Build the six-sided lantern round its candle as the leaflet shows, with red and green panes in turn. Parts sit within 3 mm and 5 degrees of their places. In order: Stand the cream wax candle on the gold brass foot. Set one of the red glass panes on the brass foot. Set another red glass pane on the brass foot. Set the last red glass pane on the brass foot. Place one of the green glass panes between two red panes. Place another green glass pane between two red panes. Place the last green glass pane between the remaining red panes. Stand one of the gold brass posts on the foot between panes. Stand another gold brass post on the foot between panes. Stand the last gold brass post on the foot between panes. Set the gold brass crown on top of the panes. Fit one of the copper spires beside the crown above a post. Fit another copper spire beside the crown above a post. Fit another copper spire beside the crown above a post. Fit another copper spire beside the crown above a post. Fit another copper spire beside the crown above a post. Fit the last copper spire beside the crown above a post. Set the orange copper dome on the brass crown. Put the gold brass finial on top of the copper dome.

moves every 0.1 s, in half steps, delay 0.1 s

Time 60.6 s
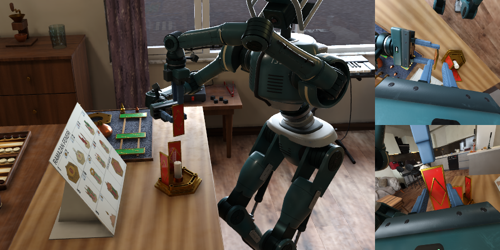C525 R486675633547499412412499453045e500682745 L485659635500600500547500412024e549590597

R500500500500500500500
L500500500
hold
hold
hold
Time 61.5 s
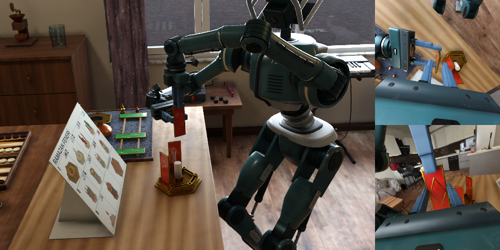C525 R486675633547499412412500453045e500683745 L485664635500600500547500412014e547592596

L500518500
L501506498
hold
L498500499500500500487
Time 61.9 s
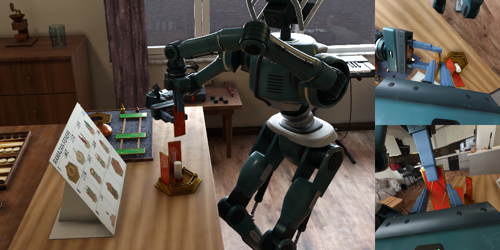C525 R486675633547499412412500453045e500683745 L485667635500600500547500412013e547593596

hold
L500500500
hold
hold
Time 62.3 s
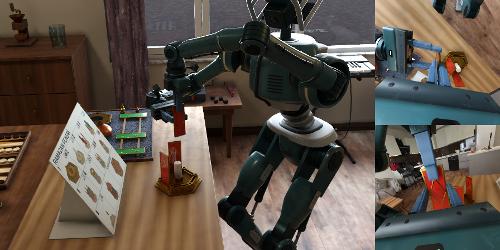C525 R486675633547499412412500453045e500683745 L485667635500600500547500412004e547593596

hold
R500500500500500500511
hold
hold
hold
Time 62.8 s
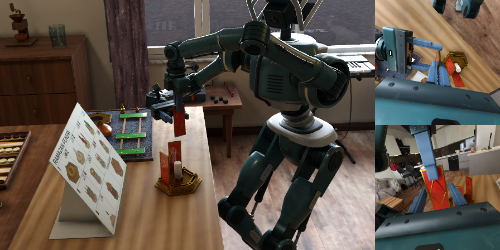C525 R486675633547498412412500453056e500683745 L485667635500600500547500412004e547593596

R494500511 L507500491500498500500
R485500526 L519500472500496500500
R472506536505500509500 L537504445502486501500
R463516535512498527500 L559510421500470500500
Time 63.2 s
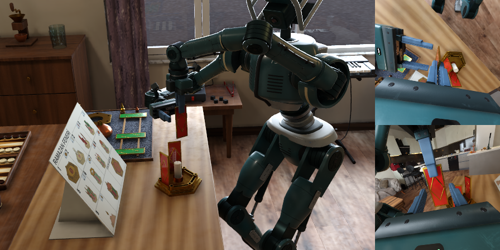C525 R484675637547499412412499453056e500682746 L488667631500600500549500413004e548592594

R454524527519496540500 L569518404500454500500
R450530519523494548500 L565524394500444500500
R446532514527492554500 L549532388498438499500
R447532512527488554500 L526540386498440499500e532516433
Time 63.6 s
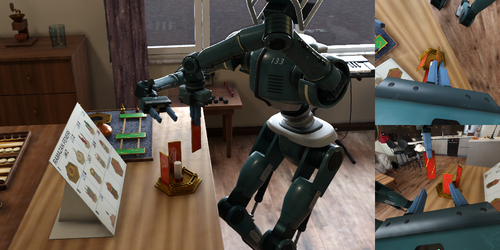C525 R473680643546527415417480448056e495674748 L501672610499600500577501436004e560585579

R449532511528486552500 L504546404498450499500e512546426
R451532508529484551500 L485548435500466500500e493560441
R451530510530480549500 L475542470498480499500e480556467
R450530512530478546500 L474534495e474544488
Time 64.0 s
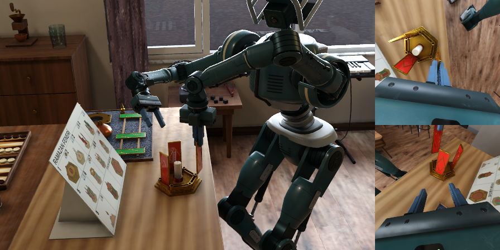C525 R463687645538560430435464433056e488668743 L501681592500600500593500464004e564592565

R451528510531476545500 L479524504499498502500
R451528510531472545500
R451528510534470541500
R450528512536470538500
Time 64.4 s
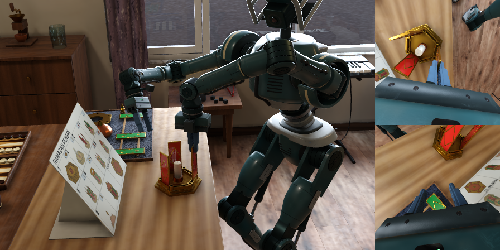C525 R452693647526585454462465414056e481664734 L497685592499600500594500466004e560599564

R449530511537468537500
R447532512537466534500
R451534510535468530500
R459538511533472526500
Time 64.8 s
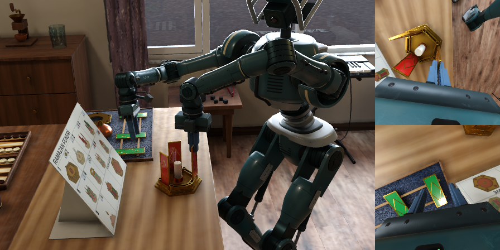C525 R441700650509598484492485402056e476660722 L497685592499600500594500466004e560598564

R471540508525480517500
R486540505514490508500
R497530500
R500514500
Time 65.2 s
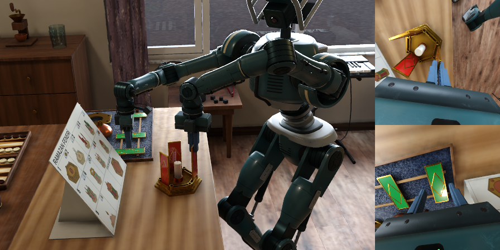C525 R436708652500600500505500400056e475660715 L497685592499600500594500466004e560598564

hold
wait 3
L500502500
L498506499
L500510497
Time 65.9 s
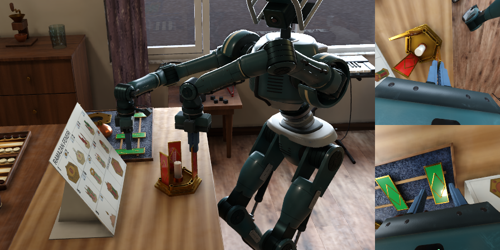C525 R436709651500600500505500400056e475661715 L497686592499600500594500466004e560599564

L500510497
L498506499
L494502501
L490502503
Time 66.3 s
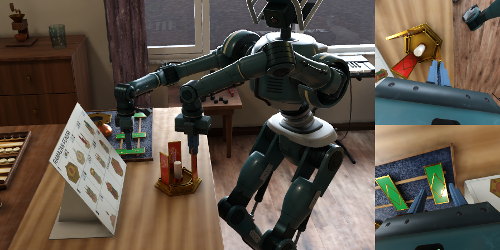C525 R436709651500600500505500400056e475661715 L497688592499600500594500466004e559600564

L492500504
L493500502
L497502500
L500504500
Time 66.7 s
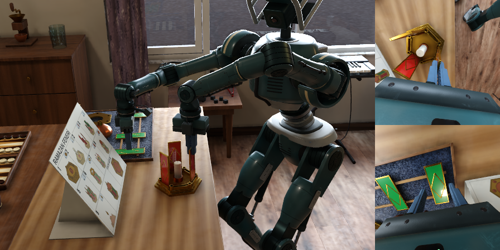C525 R436709651500600500505500400056e475661715 L495688592499600500594500466004e558600564

L500508500
L500510500
L500510500
L500508500
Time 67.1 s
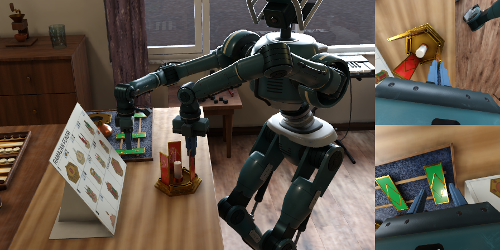C525 R436709651500600500505500400056e475661715 L495689592499600500594500466004e557601564

L500508500
L500510500
L500510500
L500508500
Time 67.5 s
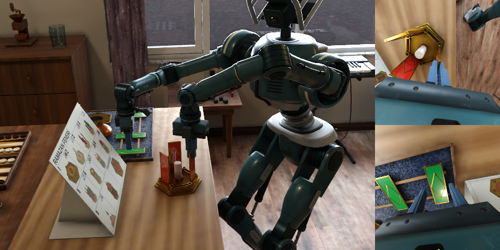C525 R436709651500600500505500400056e475661715 L495691592499600500594500466004e557602564

L500500500
hold
hold
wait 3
R500516500 L500500500500500500510
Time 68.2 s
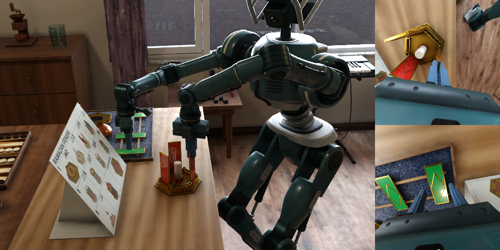C525 R436709651500600500505500400056e475661715 L495691592499600500594500466004e557602564

R503534500 L500500500500500500507
R503540500
R500534500
R500520500
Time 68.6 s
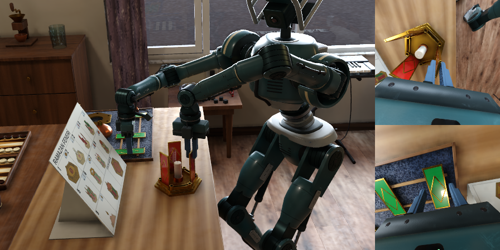C525 R436714651500600500505500400056e475663715 L495691592499600500594500466011e557602564

hold
R500500500
R500500500500500500460
R500500500500500500460
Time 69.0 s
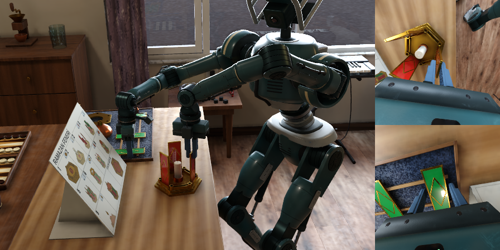C525 R436717651500600500505500400056e476664715 L495691592499600500594500466011e557602564

R500500500500500500460
R500500500500500500460
R500500500500500500490
R500500500500500500490
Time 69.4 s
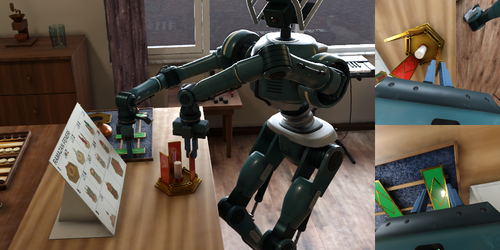C525 R436717651500600500505500400045e476664715 L495691592499600500594500466011e557602564

R500500500500500500490
hold
hold
hold
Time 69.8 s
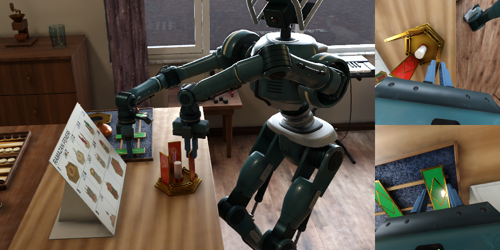C525 R436717651500600500505500400045e476664715 L495691592499600500594500466011e557602564

hold
hold
hold
hold
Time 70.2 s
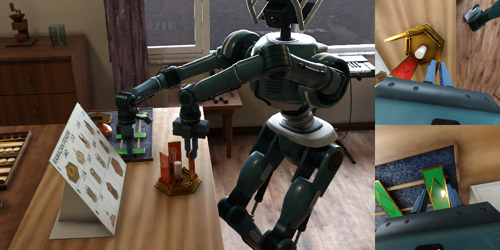C525 R436717651500600500505500400045e476664715 L495691592499600500594500466011e557602564

hold
hold
R500482500 L500500500500500500513
R501462498498502499500 L500498500
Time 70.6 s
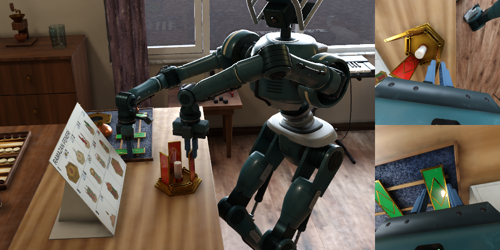C525 R436717651500600500505500400045e476664715 L495691592499600500594500466011e557602564

R509450495491508495500 L500488500
R520450490481516488500 L500476500
R535454487472524481500 L500464500
R548458481465530473500 L502456501500502500500
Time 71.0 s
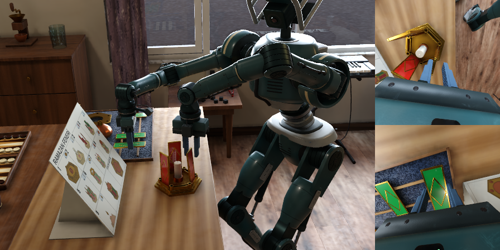C525 R438708650504600493498493400045e475661718 L495689592499600500594500466024e558601564

R552464479463532469500 L499452504
R552466479463532466500 L497448510500506500500
R550470478465532463500 L492444527500514500500
R550470478467530461500 L489442547500522500500
